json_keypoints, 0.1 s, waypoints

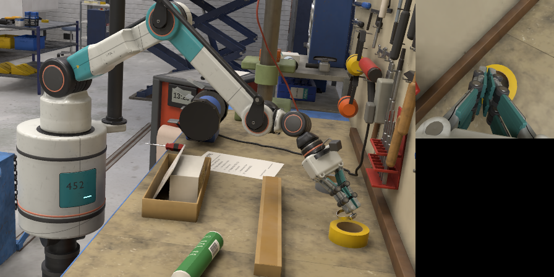R 871 431 992, 69 19 -69, -16 -90 -40, 2. Camera 1721 -678 1514, -77 58 -27, 58 81 7
{"arm": {"points": [787.7, 408.4, 1075.7, 872.8, 441.2, 997.0, 869.3, 421.0, 988.0]}}

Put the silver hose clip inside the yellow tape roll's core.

{"arm": {"points": [800.9, 406.8, 1061.8, 885.6, 438.4, 982.2, 882.3, 420.0, 974.1]}}
